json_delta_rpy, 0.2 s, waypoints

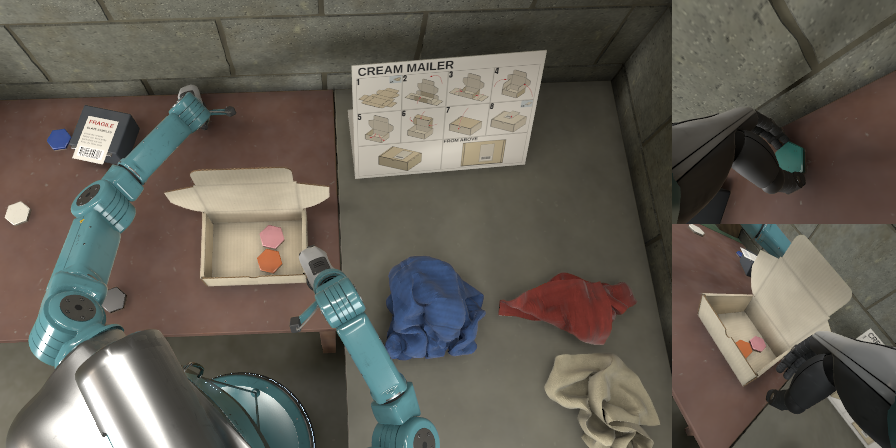R 439 63 166, 0 0 -100, 44 90 0, 29, tips 15 25 124, 21 69 126, 4 69 126. L 560 591 18, 0 0 -100, -39 -92 0, 48, tips 15 -15 124, 21 -78 125, 4 -79 125. Base. Camera 253 -177 1384, 23 22 -95, 69 -72 0

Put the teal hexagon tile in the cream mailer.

{"right": {"position": {"x": 0.1, "y": -0.3, "z": -0.2}, "thumb": {"thumb_x": -0.1, "thumb_y": 0.0, "thumb_z": 0.0}, "index": {"index_x": 0.0, "index_y": 0.1, "index_z": 0.0}, "middle": {"middle_x": 0.0, "middle_y": 0.2, "middle_z": 0.1}}, "left": {"position": {"x": 0.0, "y": 0.0, "z": 17.0}, "grip": 0.35, "thumb": {"thumb_x": 1.1, "thumb_y": -14.9, "thumb_z": -2.0}, "index": {"index_x": 0.2, "index_y": 11.8, "index_z": -1.6}, "middle": {"middle_x": 0.1, "middle_y": 6.6, "middle_z": -1.0}}, "base": {"forward": 0.0, "left": -0.1, "turn_left": 0.0}}
